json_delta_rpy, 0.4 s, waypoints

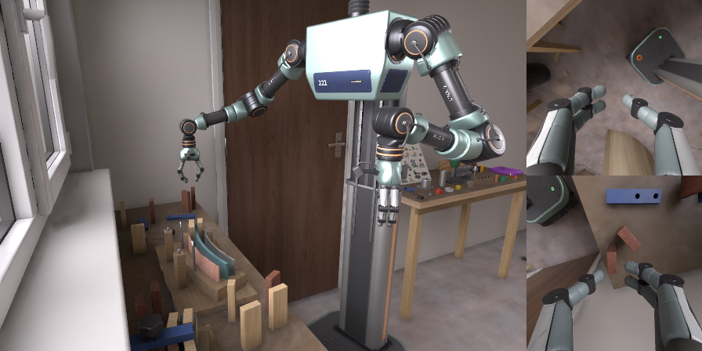R 374 -619 941, 0 0 -100, 89 -45 0, 28, tips 0 -23 145, 12 22 146, -12 22 146. L 305 297 1018, 0 0 -100, -75 -66 0, 23, tips 0 21 145, 12 -19 146, -12 -19 146. Base. Camera 1012 706 1320, -60 -76 -25, -78 62 -1

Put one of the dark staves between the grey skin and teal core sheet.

{"right": {"position": {"x": -0.1, "y": 0.3, "z": 0.5}, "rotation": {"roll": -0.1, "pitch": 0.0, "yaw": 0.0}, "thumb": {"thumb_x": 0.0, "thumb_y": -0.3, "thumb_z": 0.1}, "index": {"index_x": 0.0, "index_y": 0.4, "index_z": 0.1}, "middle": {"middle_x": 0.0, "middle_y": 0.3, "middle_z": 0.1}}, "left": {"position": {"x": -0.5, "y": 0.4, "z": 0.0}, "rotation": {"roll": -0.1, "pitch": 0.0, "yaw": 0.0}, "thumb": {"thumb_x": 0.0, "thumb_y": 0.8, "thumb_z": -0.1}, "index": {"index_x": 0.0, "index_y": 0.0, "index_z": -0.1}, "middle": {"middle_x": 0.0, "middle_y": 0.0, "middle_z": -0.1}}, "base": {"forward": 2.1, "left": 3.2, "turn_left": -0.6}}
